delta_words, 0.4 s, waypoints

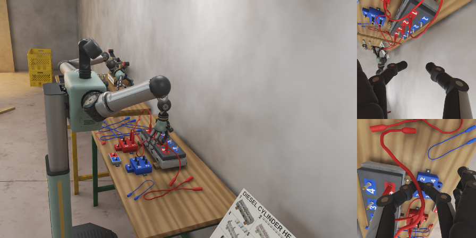R -28 794 1546, 0 100 -1, -76 -1 -65, 0, tips 0 -6 143, 23 79 144, 0 4 146, -23 79 144. L -297 648 2120, 69 54 -49, 58 0 82, 34, tips 0 27 145, 23 -103 129, 0 -25 147, -23 -103 129. Base. Camera 1026, 3 38 92, 100 -9 0

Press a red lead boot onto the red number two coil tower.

R left 20 down 47 away 24 tipaway 0t500537470i500499501m500449444r500499501 L right 0 close 1t500500500i500500500m500500500r500500500 B500500500
